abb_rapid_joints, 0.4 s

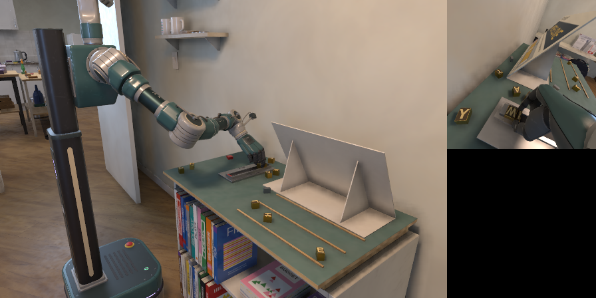R joints 34 46 -47 88 15 -92 127, 572 -370 89, 31 -1 -95, -3 -100 0, 12, tips 15 28 124, 16 64 126, 7 45 63, -10 42 56, -22 42 51. Torso joints 653. Base. Camera -263 -1264 569, 55 77 -32, 81 -59 -1
MoveAbsJ [34.3,45.9,-46.9,87.8,14.6,-92.0,127.2], vmax, fine, tool0;
g_MoveTo 11.9;
Set_thumb [15.5,27.6,124.2];
Set_index [15.5,63.7,125.7];
Set_middle [6.7,45.2,62.9];
Set_ring [-10.4,42.1,56.0];
Set_little [-22.0,41.9,50.6];
Set_torso [652.8];
Set_base [0.0,0.0,0.0];

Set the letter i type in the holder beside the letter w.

MoveAbsJ [34.3,45.9,-46.9,87.7,14.6,-91.9,127.2], vmax, fine, tool0;
g_MoveTo 16.7;
Set_thumb [15.1,23.8,124.5];
Set_index [15.5,67.1,125.9];
Set_middle [6.6,45.3,62.9];
Set_ring [-10.6,42.3,55.9];
Set_little [-21.2,41.1,51.1];
